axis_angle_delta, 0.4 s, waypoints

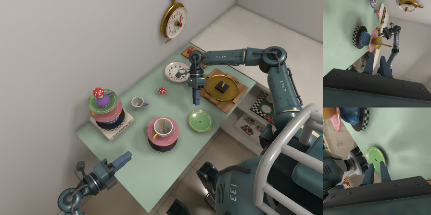R 421 -231 868, -52 50 -69, 58 -38 -72, 18. L 433 178 962, -4 -97 -26, -1 -26 97, 18. Base. Camera 229 232 1608, 34 -38 -86, -73 -68 1

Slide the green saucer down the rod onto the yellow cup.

right position: -0.4 -1.2 -2.4; rotation: -0.12 0.99 0.11 7.4; gripper: 1.7
left position: 0.0 0.0 0.0
base: 0.0 0.0 0.0
